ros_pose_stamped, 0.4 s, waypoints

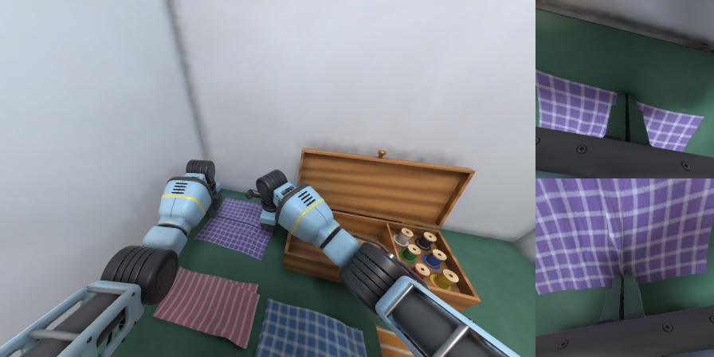R 585 -15 13, 0 -1 -100, 97 -26 1, 2. L 652 211 13, 0 0 -100, 97 -26 0, 2. Base. Head 0 38. Camera 187 0 553, 79 0 -62, 0 -100 0
right_pose: {position: {x: 0.5847, y: -0.0150, z: 0.0133}, orientation: {x: 0.793, y: 0.610, z: -0.001, w: 0.005}}
right_gripper: {position: 0.0019}
left_pose: {position: {x: 0.6524, y: 0.2109, z: 0.0133}, orientation: {x: 0.794, y: 0.608, z: 0.000, w: 0.001}}
left_gripper: {position: 0.0019}
base: {forward: 0.0000, left: 0.0000, turn_left: 0.000}
head: {pan: -0.002, tilt: 0.663}

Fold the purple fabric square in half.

right_pose: {position: {x: 0.5895, y: -0.0178, z: 0.0375}, orientation: {x: 0.792, y: 0.610, z: 0.013, w: 0.024}}
left_pose: {position: {x: 0.6568, y: 0.2086, z: 0.0379}, orientation: {x: 0.794, y: 0.607, z: 0.014, w: 0.019}}
base: {forward: 0.0001, left: 0.0000, turn_left: 0.000}
head: {pan: -0.004, tilt: 0.663}
